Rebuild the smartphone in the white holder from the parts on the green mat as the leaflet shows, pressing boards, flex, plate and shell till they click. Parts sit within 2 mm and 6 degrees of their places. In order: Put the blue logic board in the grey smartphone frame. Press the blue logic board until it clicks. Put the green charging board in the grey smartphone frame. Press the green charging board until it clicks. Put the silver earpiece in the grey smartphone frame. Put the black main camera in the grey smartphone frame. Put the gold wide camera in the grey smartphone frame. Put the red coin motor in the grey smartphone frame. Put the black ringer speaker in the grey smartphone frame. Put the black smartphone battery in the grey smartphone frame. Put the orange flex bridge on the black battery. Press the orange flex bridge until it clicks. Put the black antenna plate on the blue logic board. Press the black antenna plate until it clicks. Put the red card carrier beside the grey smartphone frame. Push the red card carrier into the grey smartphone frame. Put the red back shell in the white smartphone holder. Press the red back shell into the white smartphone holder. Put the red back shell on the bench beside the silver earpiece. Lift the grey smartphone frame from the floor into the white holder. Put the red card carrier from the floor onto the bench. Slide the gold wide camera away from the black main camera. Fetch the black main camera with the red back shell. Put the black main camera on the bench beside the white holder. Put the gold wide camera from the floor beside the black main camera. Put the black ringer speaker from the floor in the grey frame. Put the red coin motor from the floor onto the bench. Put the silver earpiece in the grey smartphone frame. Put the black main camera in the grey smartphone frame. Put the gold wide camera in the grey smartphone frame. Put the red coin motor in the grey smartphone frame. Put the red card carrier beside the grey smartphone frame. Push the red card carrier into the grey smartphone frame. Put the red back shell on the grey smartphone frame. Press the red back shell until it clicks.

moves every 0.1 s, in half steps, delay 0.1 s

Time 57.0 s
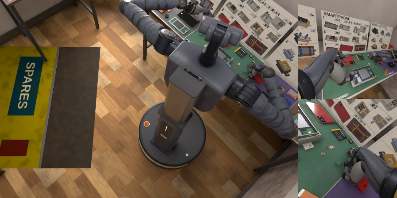C566 R671838442487599505538501592008t517530607i518563608m506544574r490540566l479539559e683795338 L602797501547563438420500440012t517472607i517434608m506456574r490460566l479461560e481762502

Rt500503500i500497500m501500500r500501500l500500501
Rt500501500i500499500
Rt500502499i500498499m500500499r500500498l500500499
Rm500500497l500500497
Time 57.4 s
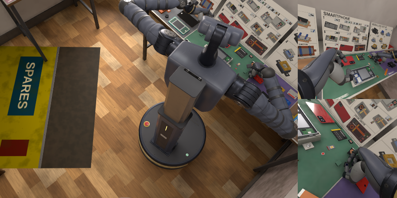C566 R671838442487599505538500592005t517533606i518561607m507544574r490541566l479539560e683795338 L602797501547563438420500440012t517472607i517434608m506456574r490460566l479461560e481762502

Rr500500497
Ri500497499m500500497r500500497l501500498
Rm500500497r500500497l501501498
Rt500503499m500500497r500500497l501501498
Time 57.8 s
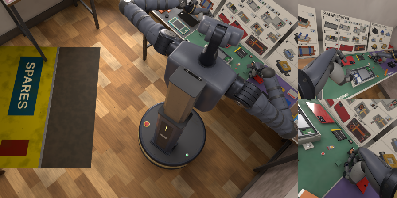C566 R671838442487599505538500592004t517533606i518561607m507544570r490540562l479540556e683795338 L602797501547563438420500440012t517472607i517434608m506456574r490460566l479461560e481762502

Rm500500497r500501498l500501498
R500492500
R500480500
R497460503501496498500
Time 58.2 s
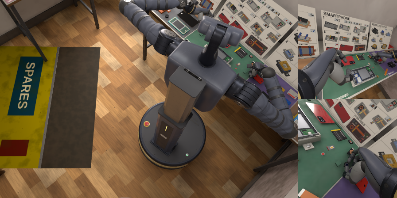C566 R671837442487599505538500592004t517533606i518561607m507544566r490541560l479541554e683795338 L602797501547563438420500440012t517472607i517434608m506456574r490460566l479461560e481762502

R493438505501488498500
R474432520503478500500
R449442543503468500500
R428462564506460500500
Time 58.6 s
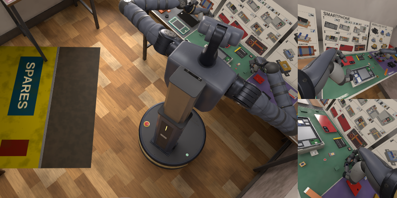C566 R668824445487599505527499596004t517533606i518561607m507544566r490541560l479541554e686792341 L602797501547563438420500440012t517472607i517434608m506456574r490460566l479461560e481762502

R418482572506458500500
R417496573506458500500
R415500572504460501500
R415500572506460502500
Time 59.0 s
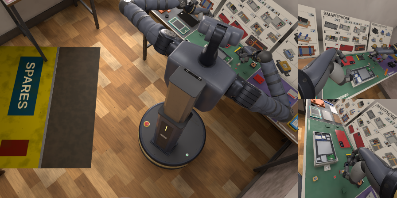C566 R650821461486599505496495600004t517533606i518561607m507544566r490541560l479541554e686799360 L602797501547563438420500440012t517472607i517434608m506456574r490460566l479461560e481762502

R415500572506460502500
R418500572507460501500
R417500573506460502500
R419506570507460504500
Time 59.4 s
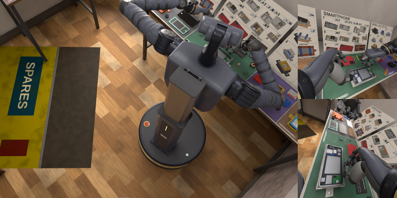C566 R632821476483599503467491594004t517533606i518561607m507544566r490541560l479541554e681803382 L602797501547563438420500440012t517472607i517434608m506456574r490460566l479461560e481762502

R422518567507460504500
R441532552505468504500
R468542528503480503500
R491538508502490501500
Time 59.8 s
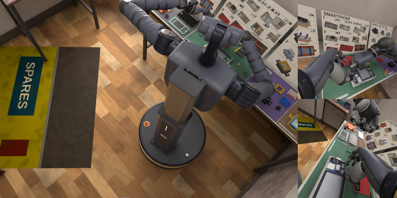C566 R617826489480598502444487582004t517533606i518561607m507544566r490541560l479541554e673804399 L602797502547563438420500440012t517472607i517434608m506456574r490460566l479461560e481762502

R500520500
hold
hold
R500502500503500500500
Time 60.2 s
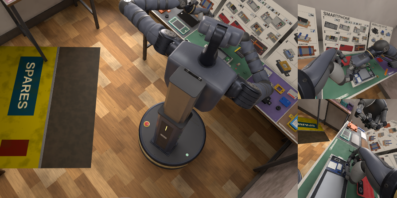C566 R617830489480598501441487580004t517533606i518561607m507544566r490541560l479541554e671806400 L602797501547563438420500440012t517472607i517434608m506456574r490460566l479461560e481762502

R502504501
R502504501
R500502500
hold
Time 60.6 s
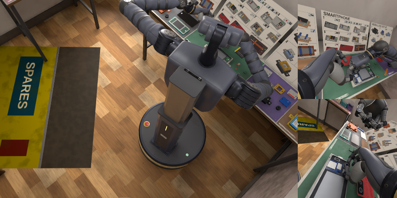C566 R617830490480598503441486580004t517533606i518561607m507544566r490541560l479541554e671806399 L602797501547563438420500440012t517472607i517434608m506456574r490460566l479461560e481762502

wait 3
Rt500502499i500498499
Rt500501500i500499500
Rt500499500i500501500
Rt500497500i500502500
Ri500503500
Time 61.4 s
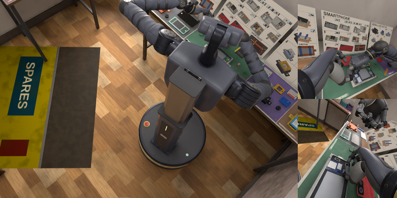C566 R617830490480598503441486580004t517533607i518561608m507544566r490541560l479541554e671806399 L602797501547563438420500440012t517472607i517434608m506456574r490460566l479461560e481762502

Rt500497500m500500503r500500502l500500502
Rm500500505r500499504
Ri499501500m500500506r500499505l500500503
Rm500500505r500499503
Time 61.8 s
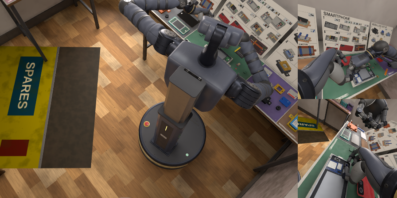C566 R617830490480598503441486580009t517530606i518564608m507543569r490541562l478541555e671806399 L602797501547563438420500440012t517472607i517434608m506456574r490460566l479461560e481762502

Ri500501500r500500502l500500502
hold
Rr500500501l500499501
hold
R501496498499502502500 Lt500499500
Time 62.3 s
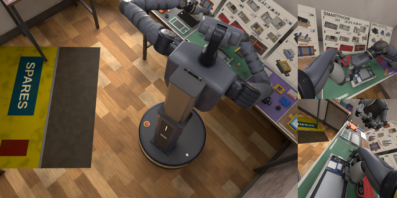C566 R617830490480598503441486580010t517529606i518565608m507543574r490540566l478540558e671806399 L602797501547563438420500440012t517472607i517434608m506456574r490460566l479461560e481762502

R512482489496508505500l501499501 Lt500497499i500503499r500500499l500500499
R527466478492514509500 L501502496501502498500t500498500i500502500r500500499l500499500
R548462457487524515500 L513510477506510502500t500497499i500503499l500500499
R567466442483530520500 L527518457512518508500t500500501i500501500r500500501l500500501
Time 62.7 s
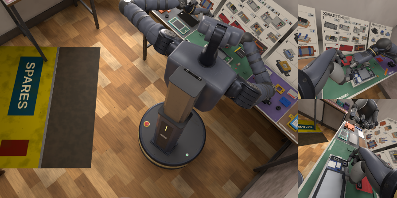C566 R621825486475597500448487585010t517529606i518565608m507543574r490540566l479539559e673805397 L602798501546563438419500441009t517470606i518435608m506456574r490460566l479461559e481763502

R577472434483534522500 L540526437519526512500t500499499i500503499r500499500l500500499
R579476431484534524500 L548534425523532513500t500501500i500500501r500500501l500500501
R578478430485532526500 L549536418526536513500t500501500
R576476431486532528500 L549536418528536511500
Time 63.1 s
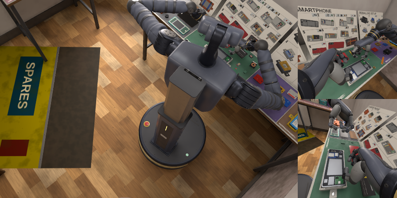C566 R636819472459591497473491596010t517529606i518565608m507543574r490540566l479539559e681804380 L610805487527575440409500459008t517469606i518437608m506456574r490460566l479461560e492768508

R576476431487532526500 L547538416527536508500i500499500
R578478430490532526500 L548536415527536508500
R576478429493532529500 L548536415529536507500l500500499
R576478429496532529500 L547538416529536504500
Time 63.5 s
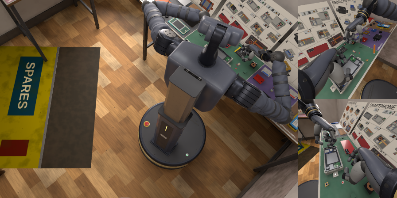C566 R652814457442581503499496600010t517529606i518565608m507543574r490540566l479539559e685800358 L620813469507588452401500485009t517470606i518436608m506456574r490460567l478461560e513775514

R576478429496530529500 L546538415528536501500
R572480430499530528500 L544540416528534498500
R562484442500526524500 L542546422528534495500e602520484
R547488456501518517500 L537552428527534494500e591518479
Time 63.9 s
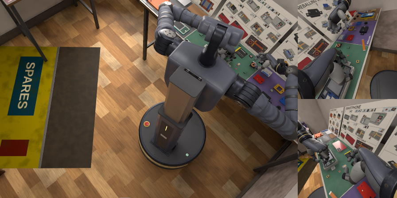C566 R668809443428567517522499597010t517529606i518565608m507543574r490540566l479539559e684791335 L629822452497596471401500512009t517470606i518436608m506456574r490460567l478461559e537781514

R525492477501510508500 L525554450522528496500
R507498492500502503500 L513550474515520495500
L504530490508510497500
hold
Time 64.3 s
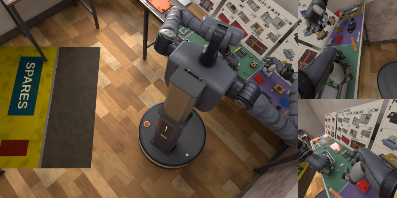C566 R672807438426563522528500596010t517529606i518565608m507543574r490540566l479539559e683787327 L634833443496599487405500530009t517470606i518436608m506456574r490460567l478461559e551785510

R499500502
R500500500
L500502500
L504510498
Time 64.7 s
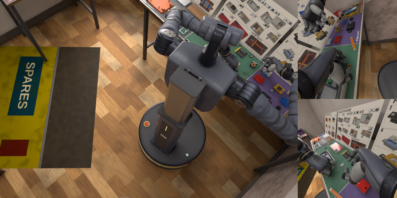C566 R672807438426563522528500596010t517529606i518565608m507543574r490540566l479539559e683787328 L634833443496599487405500530009t517470606i518436608m506456574r490460567l478461559e552785509

L508518497
L507520498498502499500
L506516500
L500510500
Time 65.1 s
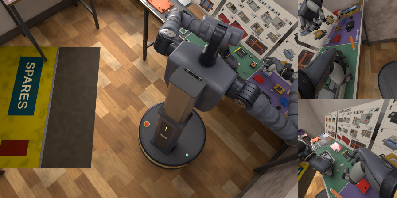C566 R672807438426563522528500596010t517529606i518565608m507543574r490540566l479539559e683787328 L635837443496599487405500531009t517470606i518436608m506456574r490460567l478461559e552787508

hold
L500500500
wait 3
Lt500495500i500505500
hold
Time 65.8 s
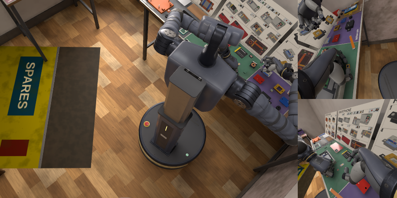C566 R672807438426563522528500596010t517529606i518565608m507543574r490540566l479539559e683787328 L635838443496599486405501531009t517470606i518436608m506456574r490460567l478461559e552788508

Li501505500
Li501504500
Lt500499500
Lt500502500i500502499r500500499
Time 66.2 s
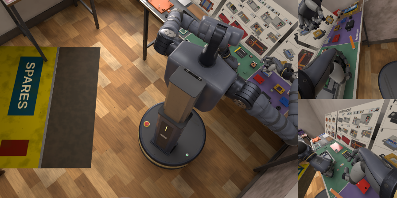C566 R672807438426563522528500596010t517529606i518565608m507543574r490540566l479539559e683787328 L635838443496599486405501531002t517466606i519441609m506456574r490460567l478461559e552788508

Lt500500499i500503498m500500498r500500497l501500498
Lm500500497
Lt500497499i500503499m500500497r500500497l501499497
Lm500500497r500500497
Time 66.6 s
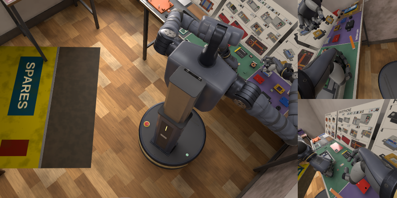C566 R672807438426563522528500596010t517529606i518565608m507543574r490540566l479539559e683787328 L635838443496599487405501531002t518467606i518442608m507456572r490460564l479461557e552788508

Lm500500497r500500497l500500498
Lm500500497l500500498
Lm500500497r500499498l500499498
L500494500
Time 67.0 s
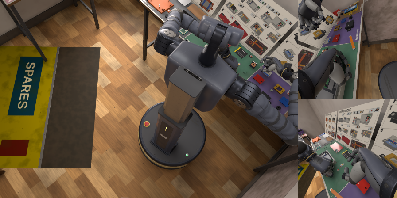C566 R672807438426563522528500596010t517529606i518565608m507543574r490540566l479539559e683787328 L635838443496599486405501531002t517466606i518442608m507456568r490460561l479460555e552788508

L500484500
L499466502
L499448504500504500500
L492444525500512503500
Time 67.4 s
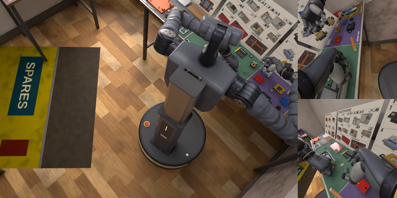C566 R672807438426563522528500596010t517529606i518565608m507543574r490540566l479539559e683787328 L635833443496599486405501531002t517466606i518443608m507456566r490459560l479459554e552786509

L481452555500522503500t501496498i501504498r499499499
L472466580500528503500
L470482591500528503500
L469494595502528501500
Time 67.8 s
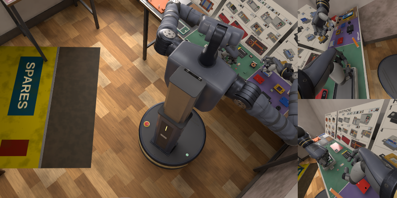C566 R672807438426563522528500596010t517529606i518565608m507543574r490540566l479539559e683787328 L631824455492599488411499546002t518466606i519443608m507456566r490459559l479459554e547776514

L469500595502530501500
L469504593500530503500
L469512590500528503500
L475522574502524501500
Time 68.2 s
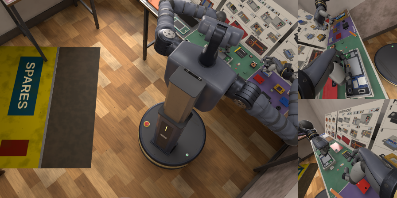C566 R672807438426563522528500596010t517529606i518565608m507543574r490540566l479539559e683787328 L624824476489599490423498564002t518466606i519443608m507456566r490458559l479459554e537773516

L485534548502518501500
L493530520502512501500
L498516506
hold
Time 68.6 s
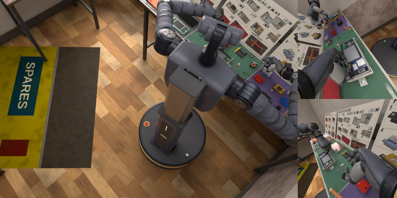C566 R672807438426563522528500596010t517529606i518565608m507543574r490540566l479539559e683787328 L621830485487599492431497572002t518466606i519443608m507456566r490458559l479459554e534775516

hold
hold
L500504500500506500500
L503506500501512498500e510496501
L503504500501510498500
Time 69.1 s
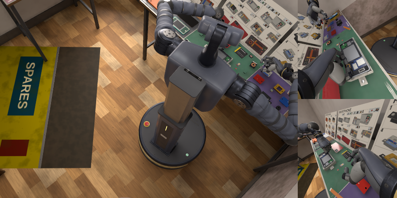C566 R672807438426563522528500596010t517529606i518565608m507543574r490540566l479539559e683787328 L621830485487599493432497574002t518466606i519443608m507456566r490458559l479459554e535776516

hold
hold
hold
hold
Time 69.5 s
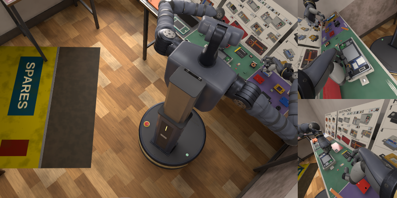C566 R672807438426563522528500596010t517529606i518565608m507543574r490540566l479539559e683787328 L622831485488599494436497576002t518466606i519443608m507456566r490458559l479459554e536775516

hold
L497500500499498502500
L497498500499496502500
hold
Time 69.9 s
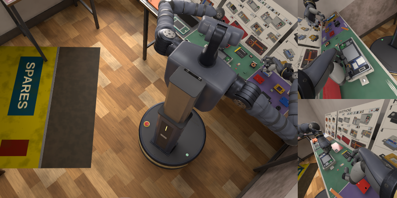C566 R672807438426563522528500596010t517529606i518565608m507543574r490540566l479539559e683787328 L621831485487599494435497576002t518466606i519443608m507456566r490458559l479459554e536775516

L500500500500498500500
hold
L500500500
hold
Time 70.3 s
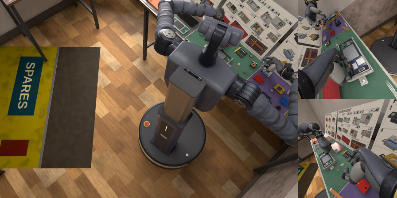C566 R672807438426563522528500596010t517529606i518565608m507543574r490540566l479539559e683787328 L621830485487599493434497575002t518466606i519443608m507456566r490458559l479459554e536775516

hold
Lt500498499i500502499
Lt499500500i500501500
Lt500502500i500498500
Lt500503500i500497500
Li499495500m500500501r500500501l500500501
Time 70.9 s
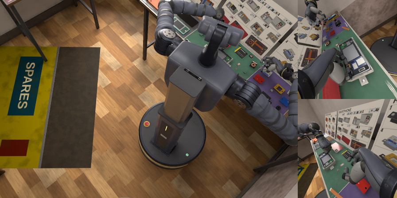C566 R672807438426563522528500596010t517529606i518565608m507543574r490540566l479539559e683787328 L621830485487599493434497575003t518467606i519442608m507456566r490458559l479459554e536775516

Lt500501500m500500504r500500502l500501502
Lt500499500m500500506l500501504
Lm500500505r500500502
Lr500500502l501501503
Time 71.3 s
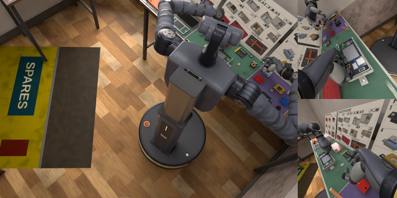C566 R672807438426563522528500596010t517529606i518565608m507543574r490540566l479539559e683787328 L621830485487599493434497575007t518469606i518438608m507457571r490459561l478460557e536775516

Lm500500502r500500502l501501502
Lr500500502
R490506505498496493500t500501500i500499500 L499492502499494502500r500500502
R475518513496486480500t501505498i501496498m500500499r500501499l500500499 L496476505493480505500l500500501
R459528522495474469500t500502499i500498499m499500500r500501500l500500501 L491466511488466508500
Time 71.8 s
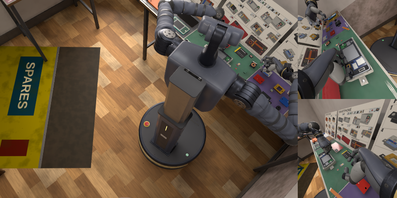C566 R671808439427565521527500596010t517529606i518565608m507543574r490540566l479539559e683787328 L621830485487599493433496574006t518468606i518437608m507457574r490459564l479461559e536775516

R445538529493466459500t500504498i500496498m500500498r500500498l500500499 L485462517484452512500r500501501
R440544532496464454500t500499501i500500501m500500501r500500501l500500501 L480462523480444514500
R440548529498464451500t500501500i500499500m500500501r499500500l500500499 L479464524477442511500r500501501
R442552526503462452500t500497501i500502501r500500501l500500501 L477466523475442507500e435482498
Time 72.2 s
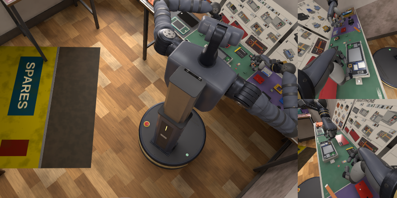C566 R662816444445583503504500600004t517533605i518561606m506543573r490540565l479539559e686792340 L618822488484596476413497549006t518468606i518437608m507457574r490460565l478461560e527772517

R448556523505462451500t500499501i500501501 L475466523475442504500
R459556517509466457500 L473464524476442503500
R474550509509474465500 L472466523475442502500
R487536502506484478500 L470466522476442497500
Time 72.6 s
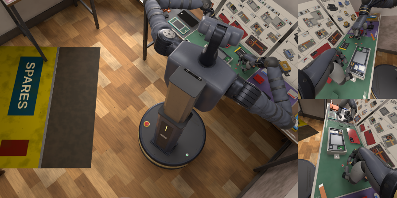C566 R652829448477597495477500597007t518532606i518563608m506543574r490540566l479539560e685799351 L613814492495589454400499508006t518468606i518437608m507457574r490460566l478461560e512768515

R496518499502492491500 L472468520476442494500
L472468520475442492500
R500500500500500500500 L470468519477442490500
L470468519478442489500
